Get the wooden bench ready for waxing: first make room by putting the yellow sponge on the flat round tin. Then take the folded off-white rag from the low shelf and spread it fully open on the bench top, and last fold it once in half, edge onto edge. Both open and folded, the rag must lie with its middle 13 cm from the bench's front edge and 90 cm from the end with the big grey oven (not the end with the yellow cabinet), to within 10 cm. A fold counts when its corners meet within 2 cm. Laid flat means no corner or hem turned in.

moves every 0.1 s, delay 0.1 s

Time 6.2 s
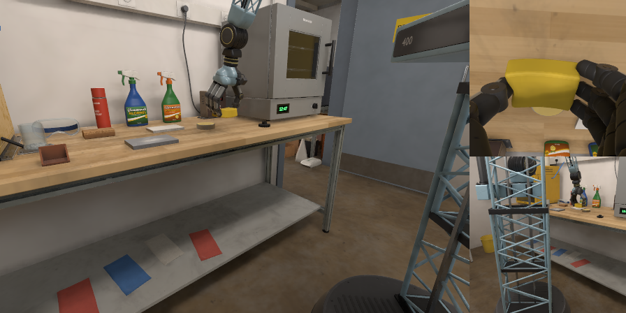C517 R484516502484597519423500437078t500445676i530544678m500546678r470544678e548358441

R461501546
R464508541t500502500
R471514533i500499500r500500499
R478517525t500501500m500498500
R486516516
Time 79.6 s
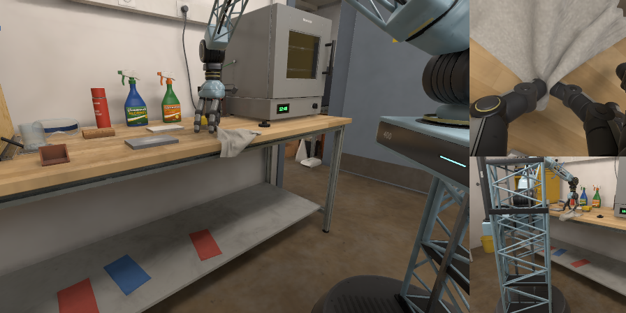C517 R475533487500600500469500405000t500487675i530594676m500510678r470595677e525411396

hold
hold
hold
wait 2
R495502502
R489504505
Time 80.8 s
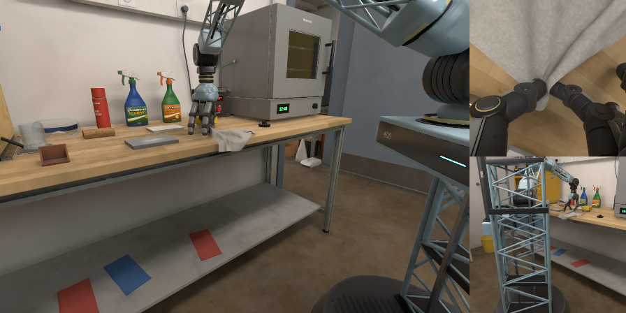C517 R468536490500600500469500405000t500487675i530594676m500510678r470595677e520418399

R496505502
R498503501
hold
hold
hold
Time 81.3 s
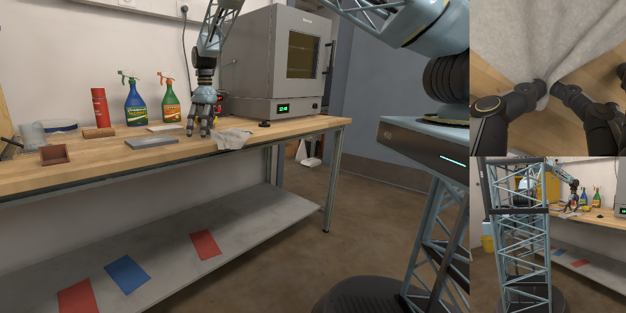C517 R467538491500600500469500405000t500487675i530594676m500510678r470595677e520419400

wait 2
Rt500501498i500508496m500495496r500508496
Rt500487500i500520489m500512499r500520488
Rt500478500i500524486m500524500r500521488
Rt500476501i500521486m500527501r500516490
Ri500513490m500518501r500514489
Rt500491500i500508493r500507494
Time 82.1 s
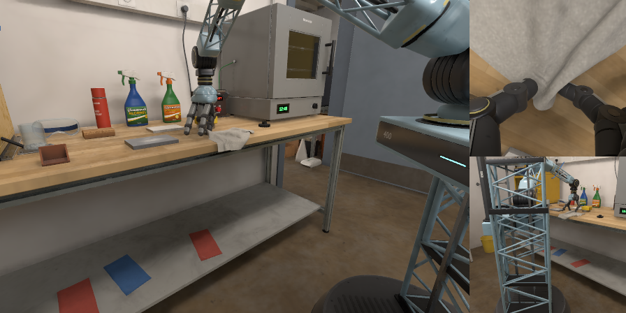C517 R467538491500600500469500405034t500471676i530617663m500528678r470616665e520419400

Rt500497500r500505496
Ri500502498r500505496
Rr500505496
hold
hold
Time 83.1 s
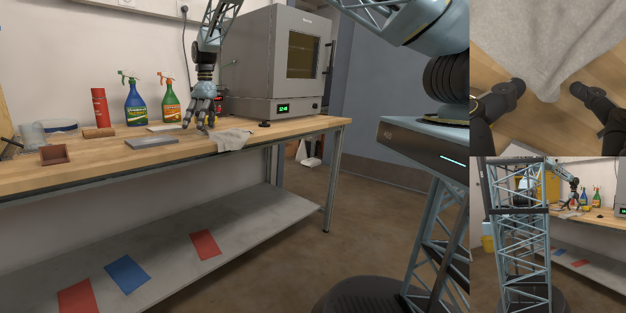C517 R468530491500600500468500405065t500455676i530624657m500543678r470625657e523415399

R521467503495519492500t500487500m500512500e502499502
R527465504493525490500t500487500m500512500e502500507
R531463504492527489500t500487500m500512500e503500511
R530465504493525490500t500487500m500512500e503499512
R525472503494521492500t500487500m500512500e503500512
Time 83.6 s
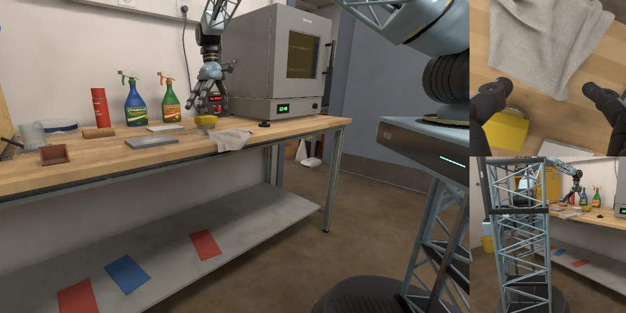C517 R480512492511599489436498423100t500438676i530624657m500561678r470625657e524413401

R517480502495515494500t500487500m500510500
R512486502497510496500m500507500
R506493501498505497500
Rt500498500
Rt500500499
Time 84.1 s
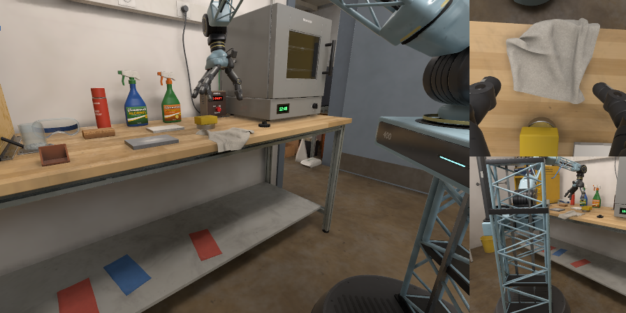C517 R487504493516597480422500437125t500424676i530624657m500573678r470625657e525413404

hold
R500501499500501500500t500499500m500501500
R497505497502509500500t500495500m500505500
R494509493503518500500t500494500m500506500
R491513489505525499500t500495500e492505484
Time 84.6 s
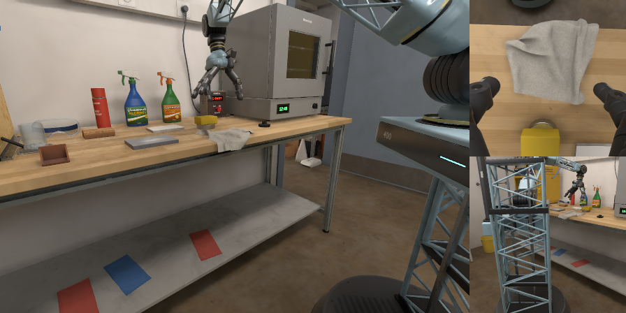C517 R487505492515597480419501441127t500423676i530624657m500574678r470625657e525414404

R490515488505529499500m500503500e490507481
R488516487506531499500e489507479
R489515488506531500500e490506478
R489515488506531500500e490507477
R489516487505531499500e490509476
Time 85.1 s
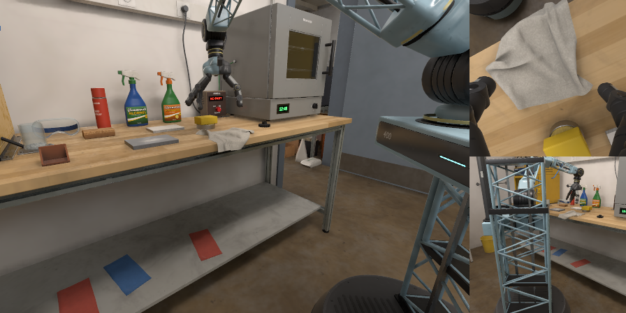C517 R481512486507598484401505487138t500418676i530624657m500579678r470625657e520417395

R489517487505531499500e490510476
R489516487506531499500e490511474
R488516487506530499500e490513473
R488515487506530499500e490515473
R488516487506531500500e489517472
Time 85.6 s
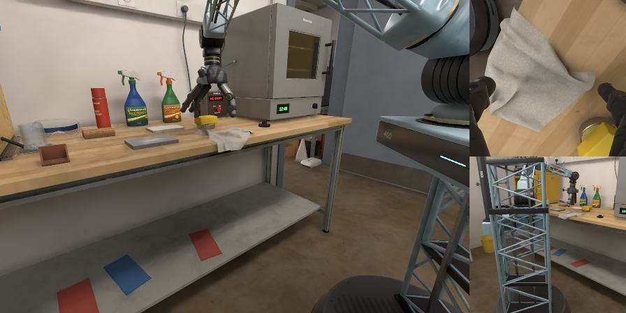C517 R475521480501600491409505542138t500418676i530624657m500579678r470625657e515422382

R489516487506530500500e489518473
R491513489505525500500e491516477
R493510492503519499500
R496505496502511500500
hold
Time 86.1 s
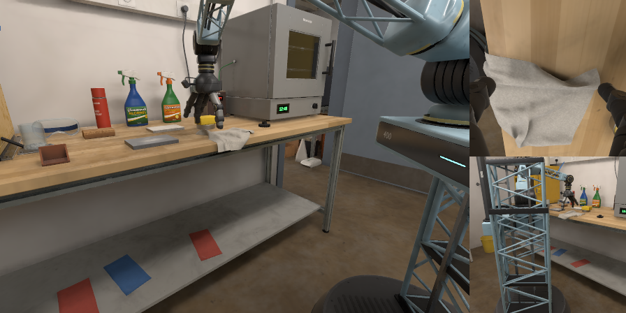C517 R470528474500600500441500581138t500418676i530624657m500579678r470625657e510431369

hold
hold
R500506500
R501512500500501500500
R501516500
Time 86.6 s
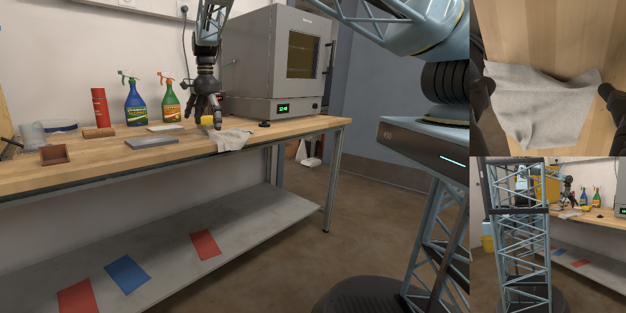C517 R470529474499600501442499581138t500418676i530624657m500579678r470625657e510431369

R500516500
R500514499
R500511499e496508499
R499509499
R499507499
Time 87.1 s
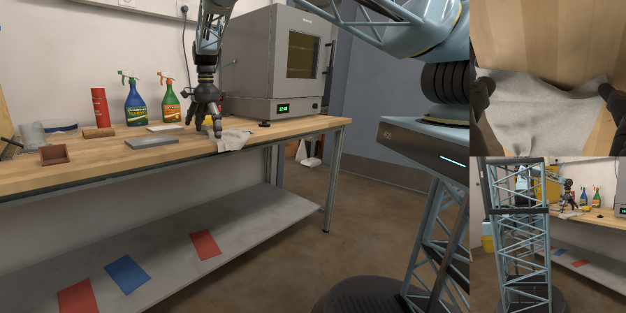C517 R470536474499600500443499582138t500418676i530624657m500579678r470625657e509434370

R499504499
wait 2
R500500500
hold
R500501500
R500502500
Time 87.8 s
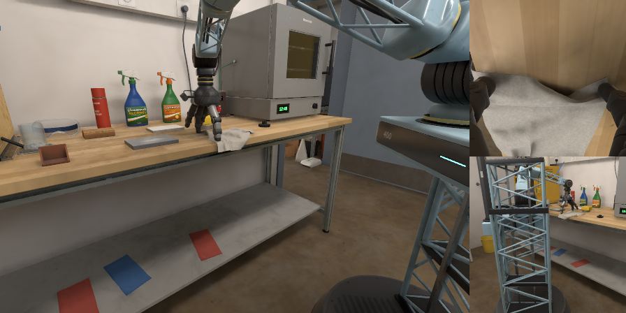C517 R470538474499600501442499582138t500418676i530624657m500579678r470625657e508436369

R500502500
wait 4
R500501500
R500503500
hold
Rt500501501
Rm500499500
hold
R499502500t500500501m500501500
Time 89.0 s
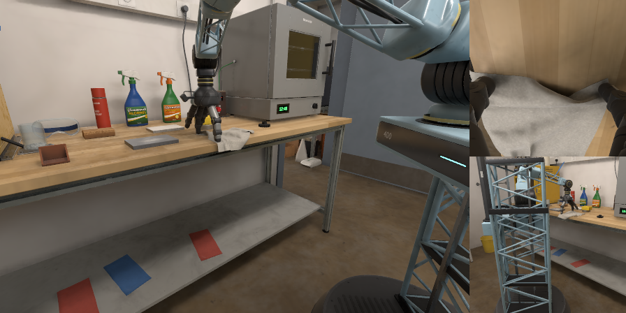C517 R470539474499600501442499582139t500418676i530624657m500580678r470625657e508436370

R495502498t500496500m500505500
R491502496t500495500m500506500
R488502494t500495500m500506500
R487502494t500497500
R487502494
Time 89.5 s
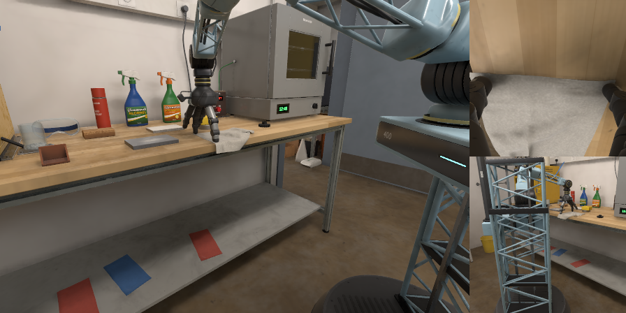C517 R466539472500600500442500582151t500412676i530624657m500586678r470625657e508437369

R489502496500500500500
R494502498m500499500e498506498
R498502499
hold
hold
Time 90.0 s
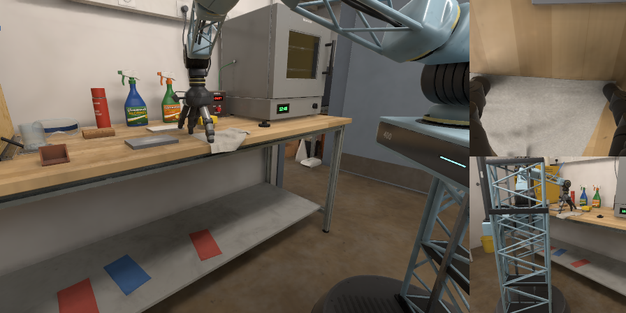C517 R463539470500600500442499582151t500411676i530624657m500586678r470625657e507438368

hold
Rm500499501
Rt500501500
Rm500498501
hold
Rt500504502i500498502m500494502r500498502
Rt500507503i500494505m500490503r500493506
R500502500500502500500i500493506
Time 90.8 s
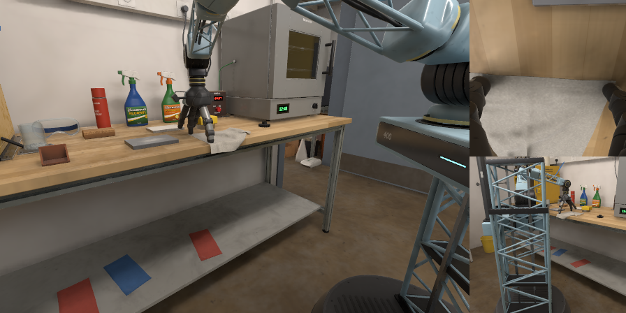C517 R463539470500600501442499582150t500412676i530624657m500585678r470624657e507438368

R501503501500507500500t500506502i500492506r500492506
R502504501500513500500i500492506r500492506
R504504501500517500500i500492506m500496501r500492506
R504504500499519500500t500502500i500492505m500498500r500492505e497508497
R505504501500520500500t500501500i500493505m500499500r500494504
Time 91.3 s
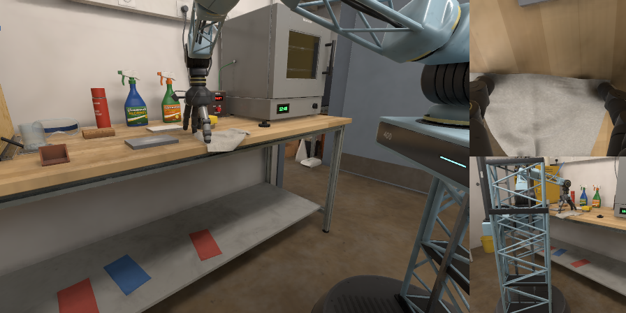C517 R464539471499600500461499592140t500417678i530611667m500579680r470611668e507439367

R505505501500520500500t500500499m500500499r500497502
R506504501500520500500i500501500r500501499
R507504501500519500500i500505497m500500499r500504497
R507503501500519499500i500507495r500507495e497508496
R507503500500520499500i500508494r500508495e497508495
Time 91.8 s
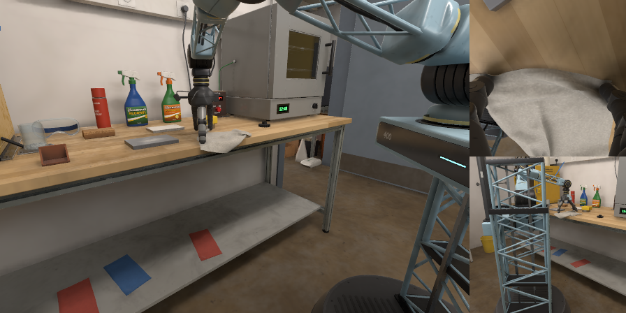C517 R467539471500600500494500600142t500416676i530611667m500581678r470611667e506442366

R508503500500520500500i500507495r500507495e497507495
R508503499500518500500i500506496r500505496e498505495
R507503499500514500500i500504497r500504497e499504496
R504503499500510500500i500503498r500504497e499503498
Ri500503497m500499501
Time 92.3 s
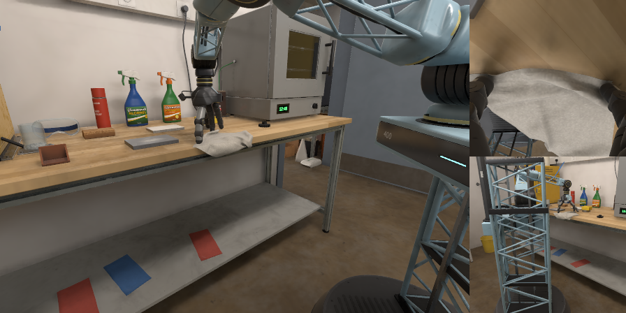C517 R470539471500600500519500598143t500415676i530620662m500582678r470620661e505443364

Rt500501500r500502498
hold
hold
Rm500499500
hold
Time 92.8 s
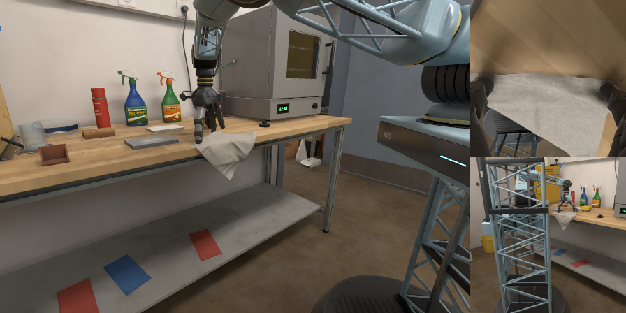C517 R470539471500600501522500598143t500416676i530619662m500582678r470620661e505444363

hold
hold
hold
hold
hold
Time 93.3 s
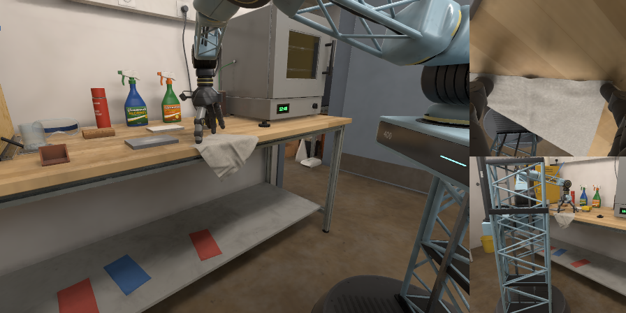C517 R470539471500600500522500598144t500415676i530619662m500582678r470620662e505444364

Rr500504496
hold
hold
hold
hold
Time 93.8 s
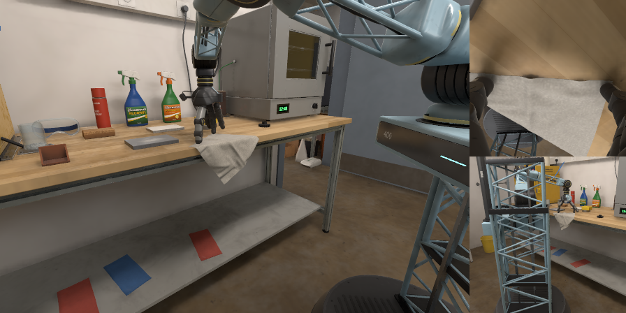C517 R470539471500600500522500598144t500415676i530619662m500582678r470619662e505444364

hold
hold
hold
hold
hold
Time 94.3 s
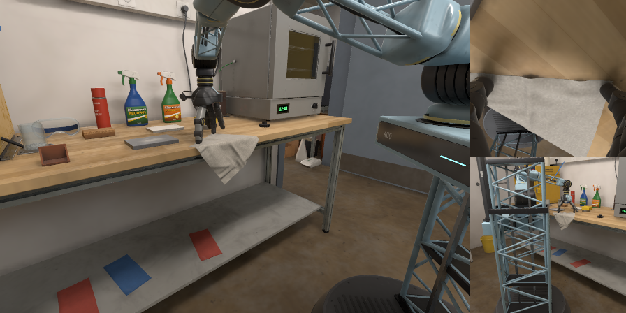C517 R470539471500600500522500598144t500415676i530619662m500582678r470619662e505444364

hold
R504503501500506500500
R509503500500511500500
R513503500500515500500
R514503500500517500500e499505496
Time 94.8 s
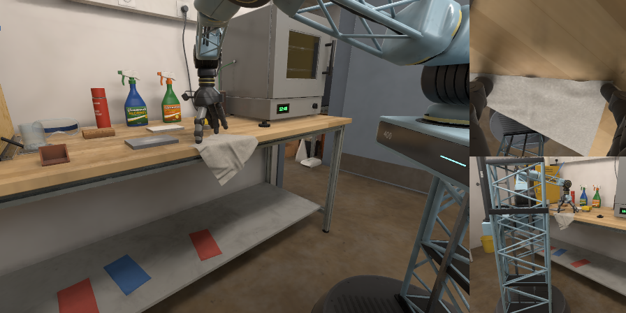C517 R473539471499600501534500594145t500415676i530619662m500583678r470619662e505443363

R516503501500518500500e499505495
R516503501500519500500e499504497
R517503501499519500500e499503498
R517503501499518499500e499504498
R518503502499518499500e499504498
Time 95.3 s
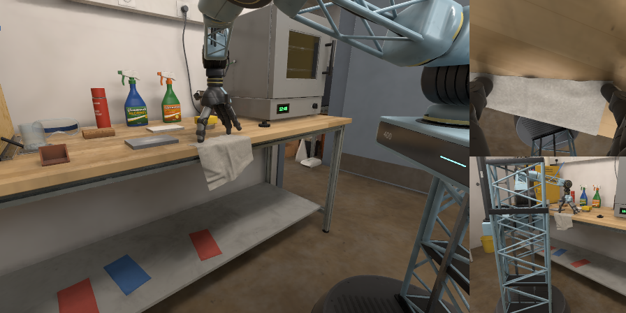C517 R480539471499600501561500579145t500415676i530619662m500583677r470619662e505445361

R518502502500518500500e499503499
R516503502500515500500e499503499
R512503501500511500500e499502500
R507503501499506500500e499502501
Re499502502
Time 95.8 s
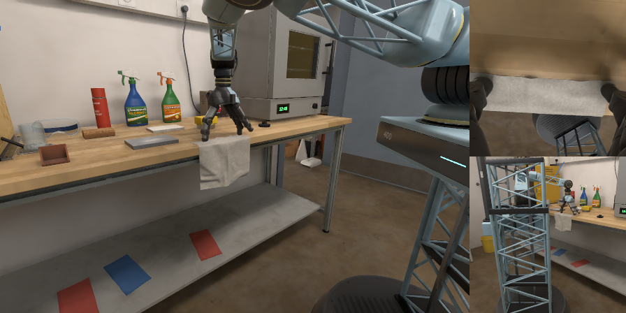C517 R487539472499600501577500563145t500415676i530619662m500583677r470619662e505445360

hold
hold
hold
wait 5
R502503508
R504503517
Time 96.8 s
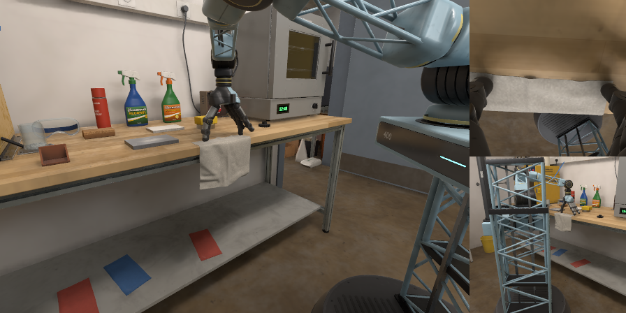C517 R487539473500600501577500563145t500415676i530619662m500583677r470619662e505446361

R506503527500500500500
R506502532e496505530
R507502536500499500500e496507534
R507503538e497507536
R506502536e499505535
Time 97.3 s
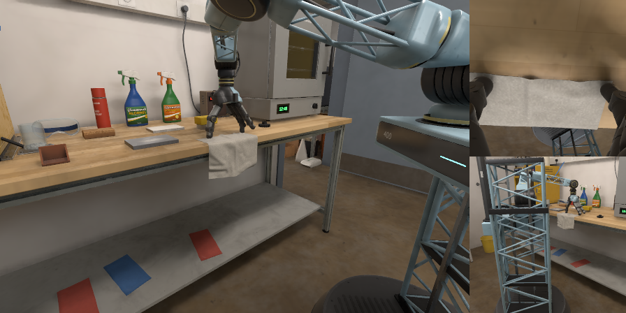C517 R490539488500600500577500564145t500415676i530619662m500583678r470619662e503448376

R502502534e500505533
R497502531e500507530
R493502527e500507526
R490503523e500508522
R489502519e500507519
